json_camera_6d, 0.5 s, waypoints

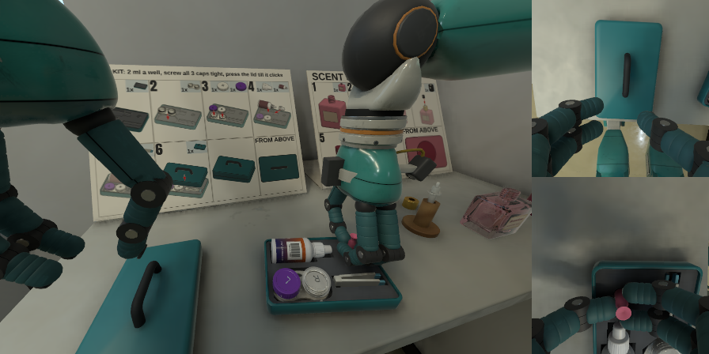R 113 101 246, 2 94 35, 13 35 -93, 1, tips 0 -10 129, 12 10 131, -12 7 130. L -126 50 128, -1 90 43, 97 -10 21, 30, tips 0 24 146, 12 -23 147, -12 -23 147. Base. Head -14 26. Camera 217, 0 -90 -44
{"right": {"position": [0.113, 0.101, 0.246], "rotation": [0.991, -0.061, 0.115, 0.130, 0.349, -0.928], "gripper": 0.001, "thumb": [0.000, -0.010, 0.129], "index": [0.012, 0.010, 0.131], "middle": [-0.012, 0.007, 0.130]}, "left": {"position": [-0.126, 0.050, 0.128], "rotation": [-0.232, -0.423, 0.876, 0.973, -0.095, 0.211], "gripper": 0.030, "thumb": [0.000, 0.024, 0.146], "index": [0.012, -0.023, 0.147], "middle": [-0.012, -0.023, 0.147]}, "base": [0.000, 0.000, 0.000], "head": [-0.249, 0.450]}

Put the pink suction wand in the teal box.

{"right": {"position": [0.113, 0.101, 0.246], "rotation": [0.991, -0.061, 0.116, 0.130, 0.349, -0.928], "gripper": 0.011, "thumb": [0.000, -0.015, 0.130], "index": [0.012, 0.015, 0.131], "middle": [-0.012, 0.012, 0.130]}, "left": {"position": [-0.126, 0.050, 0.128], "rotation": [-0.232, -0.423, 0.876, 0.973, -0.096, 0.212], "gripper": 0.030, "thumb": [0.000, 0.023, 0.145], "index": [0.012, -0.022, 0.147], "middle": [-0.012, -0.022, 0.147]}, "base": [0.000, 0.000, 0.000], "head": [-0.249, 0.448]}
